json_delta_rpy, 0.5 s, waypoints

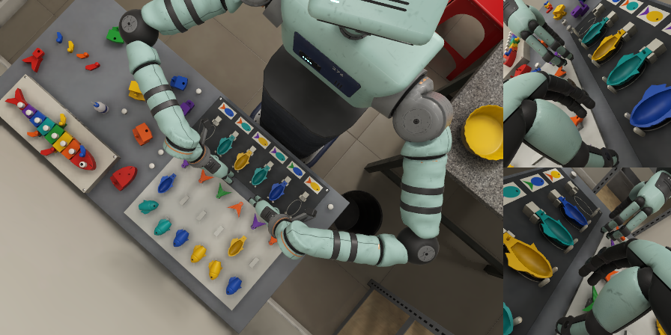R 446 -47 870, -3 0 -100, 4 100 0, 49, tips 13 8 104, 20 70 106, 5 69 105. L 445 124 867, -5 1 -100, -10 100 1, 49, tips 13 -9 105, 20 -70 105, 5 -70 105. Base. Camera 450 72 1838, -7 -6 -100, -66 75 0

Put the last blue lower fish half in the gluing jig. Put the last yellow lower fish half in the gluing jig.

{"right": {"position": {"x": 154.8, "y": -99.2, "z": -4.9}, "rotation": {"roll": -0.3, "pitch": -2.0, "yaw": 2.1}, "grip": 0.61, "thumb": {"thumb_x": 0.1, "thumb_y": 0.2, "thumb_z": 0.0}, "index": {"index_x": -0.1, "index_y": 0.5, "index_z": -0.8}, "middle": {"middle_x": 0.0, "middle_y": 0.1, "middle_z": 0.0}}, "left": {"position": {"x": 159.3, "y": 14.1, "z": -4.1}, "rotation": {"roll": -0.2, "pitch": -2.9, "yaw": -2.0}, "thumb": {"thumb_x": 0.1, "thumb_y": -0.1, "thumb_z": 0.0}, "index": {"index_x": -0.8, "index_y": 0.4, "index_z": 0.1}, "middle": {"middle_x": -0.1, "middle_y": -0.5, "middle_z": -0.1}}, "base": {"forward": -0.1, "left": -0.1, "turn_left": 0.0}}
